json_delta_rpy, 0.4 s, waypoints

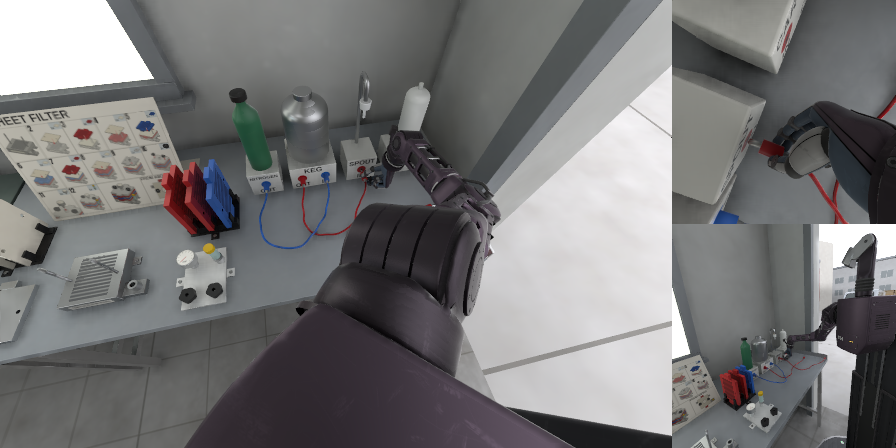R 268 -590 867, 79 24 -56, -50 -28 -82, 12, tips 13 25 105, 19 49 105, 5 50 105, -9 36 47, -18 35 43. Base. Head -61 59. Camera 83 -63 1482, 26 -45 -85, -87 -49 0

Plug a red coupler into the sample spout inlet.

{"arm": {"position": {"x": 5.3, "y": -5.3, "z": 0.4}, "grip": 0.00, "thumb": {"thumb_x": 2.2, "thumb_y": 15.0, "thumb_z": -4.4}, "index": {"index_x": -1.7, "index_y": -9.6, "index_z": -3.7}, "middle": {"middle_x": -0.1, "middle_y": -4.4, "middle_z": -2.0}, "ring": {"ring_x": -0.1, "ring_y": 0.2, "ring_z": -0.1}, "little": {"little_x": 0.3, "little_y": 0.0, "little_z": 0.0}}, "base": {"forward": -0.1, "left": 0.1, "turn_left": 0.0}, "head": {"pan": 0.1, "tilt": 0.0}}
